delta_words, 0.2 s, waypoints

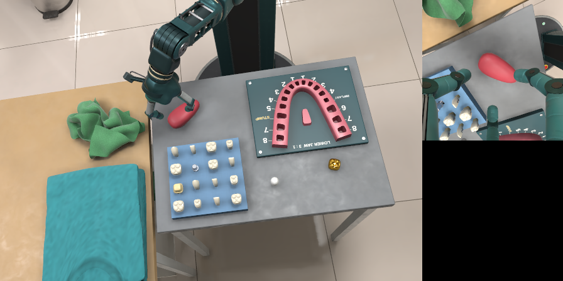R -234 1003 510, 3 100 3, 74 -4 67, 73, tips 0 -45 153, 39 22 152, -39 22 152. Base. Camera 1110, -12 92 37, 99 12 0

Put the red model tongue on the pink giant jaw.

R left 1 down 22 away 1 tipaway 0 open 1t500500501i500500500m499500500 B500500500
